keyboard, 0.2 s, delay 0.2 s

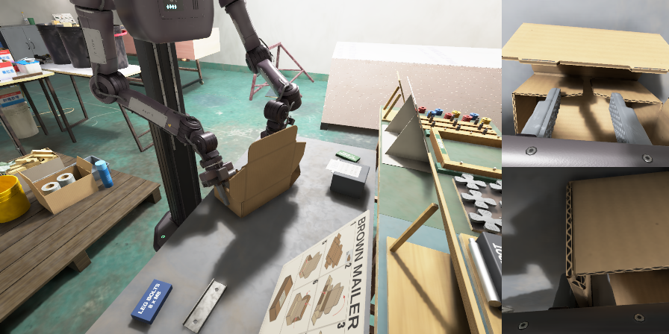R -75 574 646, 37 84 -41, 75 0 67, 10. L 91 526 802, 3 100 1, 66 -1 -75, 51. Base. Camera 605, 0 56 83, 100 0 0

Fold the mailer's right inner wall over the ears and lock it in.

R> d1 f9 x1
